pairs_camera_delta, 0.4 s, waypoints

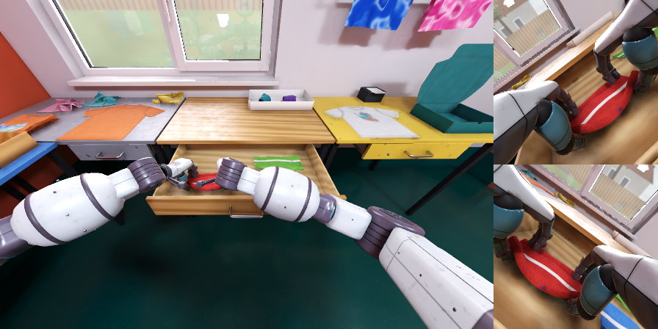R -94 71 738, -4 59 80, -16 -80 58, 45, tips 21 25 153, 30 91 155, 6 91 154. L -253 74 737, 2 60 80, -17 79 -58, 46, tips 21 -25 154, 30 -92 155, 6 -90 155. Base. Head 0 42. Camera 1220, 0 -74 -67

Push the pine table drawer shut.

R: position x=-2 y=+9 z=-13 rotation rx=-5.3 ry=+0.6 rz=-0.6 grip=+1 thumb thumb_x=+0 thumb_y=+0 thumb_z=+0 index index_x=-1 index_y=+0 index_z=+0 middle middle_x=+0 middle_y=+1 middle_z=+0 | L: position x=+2 y=+9 z=-13 rotation rx=-5.3 ry=-0.4 rz=+0.4 grip=+1 thumb thumb_x=+0 thumb_y=+0 thumb_z=+0 index index_x=+0 index_y=-1 index_z=+0 middle middle_x=+0 middle_y=-1 middle_z=+0 | base forward=+0 left=+0 turn_left=+0.0 | head pan=-0.3 tilt=+0.2
